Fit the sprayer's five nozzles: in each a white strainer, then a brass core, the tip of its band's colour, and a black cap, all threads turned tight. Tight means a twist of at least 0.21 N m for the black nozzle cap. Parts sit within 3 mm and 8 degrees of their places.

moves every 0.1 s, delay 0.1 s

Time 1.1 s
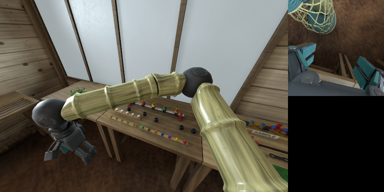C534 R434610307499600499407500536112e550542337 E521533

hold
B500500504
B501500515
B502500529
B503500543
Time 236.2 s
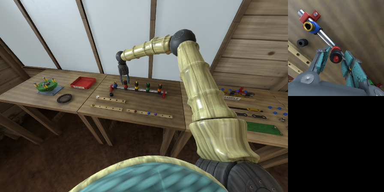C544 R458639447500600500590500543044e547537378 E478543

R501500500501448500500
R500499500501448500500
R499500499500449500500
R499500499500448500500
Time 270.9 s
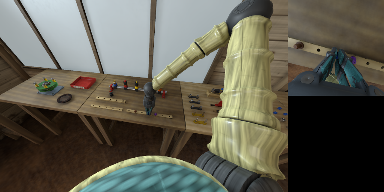C544 R512659374500600501598500481007e592512360 E478543

R500500500
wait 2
R500495500
R499488501500499500500
R493478506500495500500
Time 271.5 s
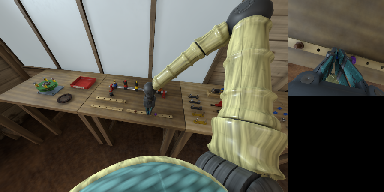C544 R512659374500600500598500481007e592511360 E478543

R486472512500490500500
R478468520500488500500
R473469525500488499500
R469472529500488499500
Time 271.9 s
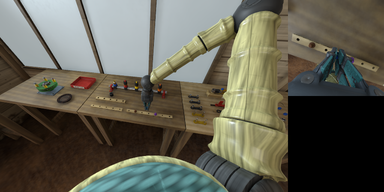C544 R506647379500600500600500494007e594508357 E478543

R467476531500489500500
R465479533500489500500
R465482534500488500500
R464485534500488501500
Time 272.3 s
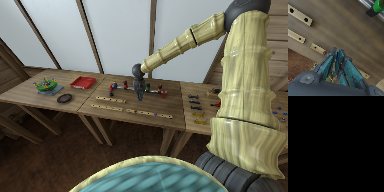C544 R492636393501600500599499511007e585509360 E478543

R464486534500488501500
R463488534501488500500
R463490535501489500500
R463491535500489500500
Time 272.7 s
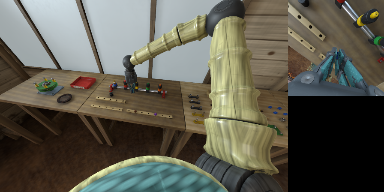C544 R476630408500600500596500529007e573513366 E478543

R463493536501488501500
R463495536501488501500
R462496536501489500500
R462497535501489500500
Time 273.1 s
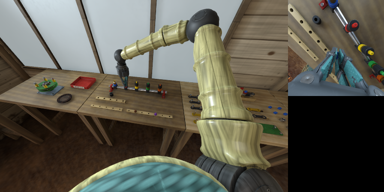C544 R460627424500600499589500546007e558521372 E478543

R462499535501488501500
R463501536501488501500
R464504536501488500500
R468506531501488500500
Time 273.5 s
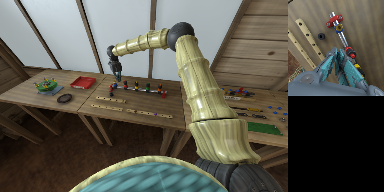C544 R444627439500600499579501561007e540531376 E478543

R474507524501489501500
R483507516502489501500
R490506511502489500500
R495505506501492500500
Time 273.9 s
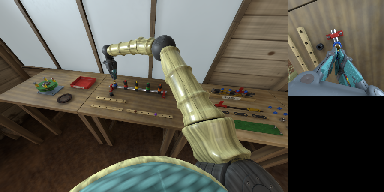C544 R433629450500600499567501574007e525543378 E478543

R497502502501495500500
R499501501
hold
hold
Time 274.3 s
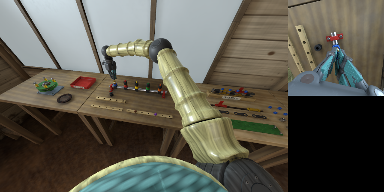C544 R431631452500600500561500579007e522545378 E478543

hold
hold
R500503499
R500507500
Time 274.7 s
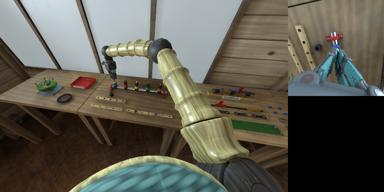C544 R431631452500600500561500579007e522545378 E478543

R500508500
R500507500
R500504500
R500503500
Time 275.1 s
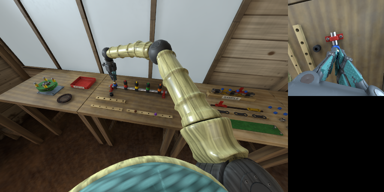C544 R431635452500600500561500579007e522547378 E478543

hold
hold
hold
R500499499500500500537
hold
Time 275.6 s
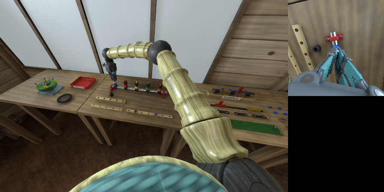C544 R431635452500600500561500579007e522547378 E478543

R500498500
R500497500
R499491500
R499484498500499500500
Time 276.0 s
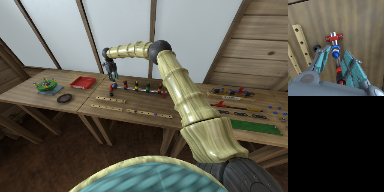C544 R431634452500600500561500579044e522547378 E478543

R498478492500493500500
R496478483500487500500
R492491473500484500500
R490509466500484500500
